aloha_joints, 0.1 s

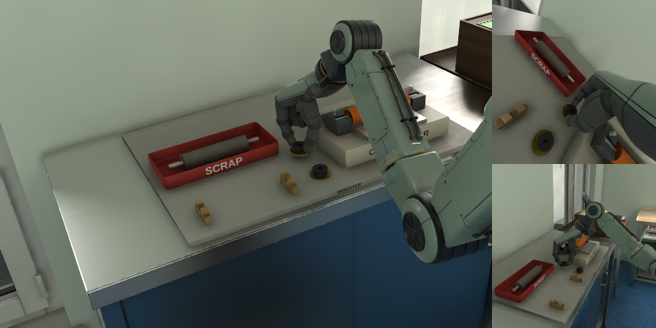R joints 2 25 101 15 -92 -21, 689 51 49, 0 0 -100, 91 41 0, 10, tips 19 36 149, 20 78 150, 8 52 81, -14 49 73. Torso joints 643. Camera -280 421 644, 82 -22 -52, -31 -95 -9
[0.034, 0.439, 1.770, 0.270, -1.609, -0.364, 0.09, 0.019, 0.036, 0.149, 0.020, 0.078, 0.150, 0.008, 0.052, 0.081, -0.014, 0.049, 0.073, 0.643]

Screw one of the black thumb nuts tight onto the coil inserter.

[0.039, 0.496, 1.808, 0.290, -1.708, -0.361, 0.00, 0.021, 0.050, 0.145, 0.022, 0.063, 0.146, 0.008, 0.052, 0.077, -0.014, 0.050, 0.070, 0.643]
